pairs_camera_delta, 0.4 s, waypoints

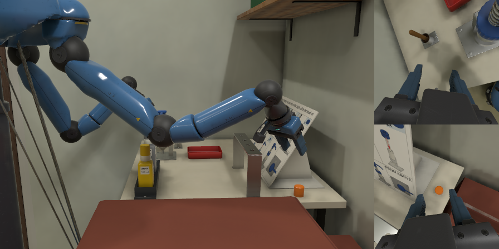R 326 71 1039, 48 69 54, 62 17 -77, 49. L -156 2 1595, 47 80 37, -48 58 -66, 56. Base. Camera 466, -1 -98 -22

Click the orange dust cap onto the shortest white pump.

R: position x=+8 y=+100 z=+23 rotation rx=-1.0 ry=-5.4 rz=-0.3 | L: position x=+0 y=+0 z=+0
